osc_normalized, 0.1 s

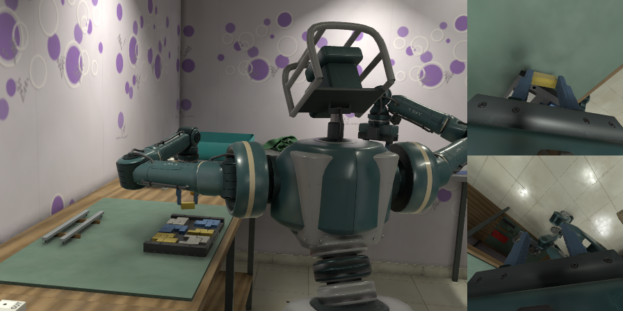R 341 -271 221, -1 0 -100, -78 -62 0, 57. L 494 294 73, 1 0 -100, 6 -100 0, 43. Base. Camera -1118 485 499, 97 -20 -17, -20 -98 3

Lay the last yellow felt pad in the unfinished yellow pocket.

[0.000, 0.000, 0.000, 0.000, 0.000, 0.000, -0.04, -0.151, -0.031, 0.009, -0.005, 0.003, -0.094, 0.31, 0.000, 0.000, 0.000]
